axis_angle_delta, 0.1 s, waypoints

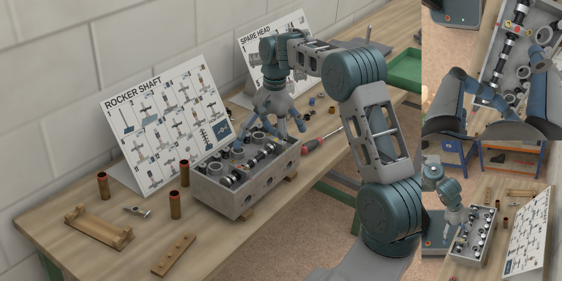R 393 -452 174, 0 1 -100, 77 -64 0, 2, tips 0 -7 126, 102 0 153, 0 14 128, -102 0 154. Base. Camera 34 570 908, 39 -72 -57, -89 -46 -1

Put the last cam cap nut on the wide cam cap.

position: -2.1 -3.7 -1.7; rotation: -0.32 0.07 -0.94 2.3; gripper: 0.0; thumb: 0.0 0.2 -0.1; index: 0.0 0.0 0.0; middle: 0.0 -0.3 -0.2; ring: 0.0 0.0 0.0
base: 0.0 0.0 0.0
